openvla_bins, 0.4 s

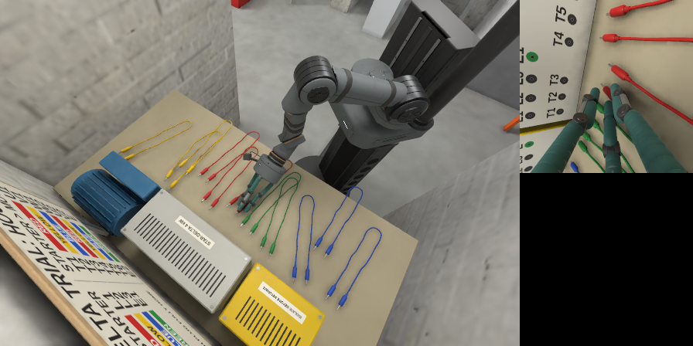R -61 119 843, -56 80 23, -46 -53 71, 23. Base. Camera 831, 3 -45 -90

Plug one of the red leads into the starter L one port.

128 128 128 128 128 129 0 128 128 128
